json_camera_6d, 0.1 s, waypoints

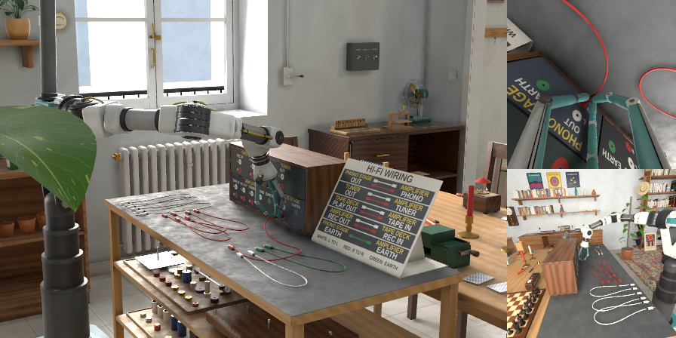R 81 162 2435, 26 91 33, -70 -6 71, 4, tips 0 -12 198, 5 5 196, -4 5 198. Base. Camera 700, 0 -98 -20
{"arm": {"position": [0.081, 0.162, 2.435], "rotation": [-0.664, 0.412, -0.624, -0.702, -0.057, 0.710], "gripper": 0.004, "thumb": [0.000, -0.012, 0.198], "index": [0.005, 0.005, 0.196], "middle": [-0.004, 0.005, 0.198]}, "base": [0.000, 0.000, 0.000]}

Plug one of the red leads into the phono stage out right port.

{"arm": {"position": [0.088, 0.159, 2.440], "rotation": [-0.659, 0.425, -0.620, -0.702, -0.053, 0.710], "gripper": 0.044, "thumb": [0.000, 0.020, 0.183], "index": [-0.024, -0.021, 0.176], "middle": [0.021, -0.023, 0.179]}, "base": [0.000, 0.000, 0.000]}
